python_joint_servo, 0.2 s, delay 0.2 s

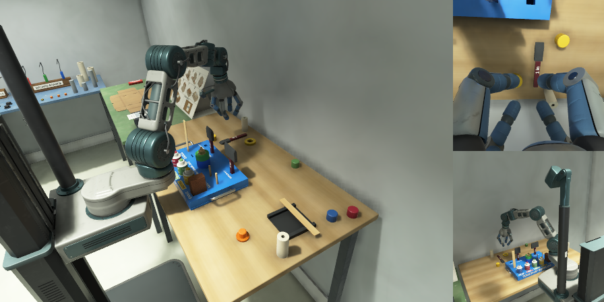R joints 9 -43 25 82 3 62 -17, 623 231 177, 16 8 -98, 66 73 17, 44, tips 0 -32 157, 32 0 157, 0 31 157, -31 0 157. Torso joints 573. Base. Camera 132 -776 676, 35 77 -53, 88 -46 -8
arm.servo_j([0.162, -0.757, 0.445, 1.431, 0.055, 1.088, -0.288])
arm.gripper.move(0.044)
arm.move_thumb(0.000, -0.032, 0.157)
arm.move_index(0.032, 0.000, 0.157)
arm.move_middle(0.000, 0.031, 0.157)
arm.move_ring(-0.031, 0.000, 0.157)
torso.move(0.573)
base.move(0.000, 0.000, 0.000)

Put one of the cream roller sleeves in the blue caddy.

arm.servo_j([0.002, -0.566, 0.725, 1.085, 0.070, 1.072, -0.253])
arm.gripper.move(0.045)
arm.move_middle(0.000, 0.032, 0.157)
arm.move_ring(-0.032, 0.000, 0.157)
